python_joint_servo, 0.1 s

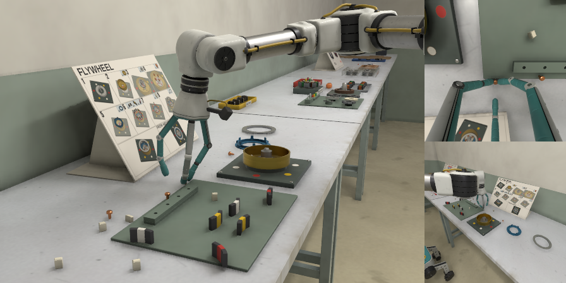R joints 99 50 -98 105 82 -79 -3, 655 -242 14, 14 0 -99, 49 87 7, 34, tips 0 -11 200, 10 7 200, -40 23 200. Torso joints 257. Base. Camera 207 598 356, 39 -88 -26, -91 -41 0
arm.servo_j([1.719, 0.865, -1.712, 1.838, 1.429, -1.374, -0.055])
arm.gripper.move(0.034)
arm.move_thumb(0.000, -0.011, 0.200)
arm.move_index(0.010, 0.007, 0.200)
arm.move_middle(-0.040, 0.023, 0.200)
torso.move(0.257)
base.move(0.000, 0.000, 0.000)

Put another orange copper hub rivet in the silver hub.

arm.gripper.move(0.030)
arm.move_thumb(0.000, -0.009, 0.199)
arm.move_index(0.008, 0.003, 0.199)
